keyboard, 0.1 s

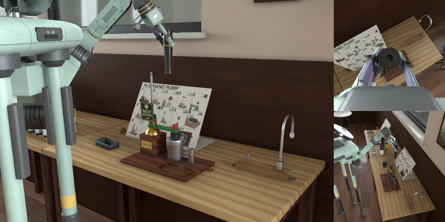R 7 39 1379, 54 82 20, 36 0 -93, 39. Base. Camera 522, 0 23 97, 100 2 0

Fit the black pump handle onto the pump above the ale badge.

> a14 r3 w7 x8
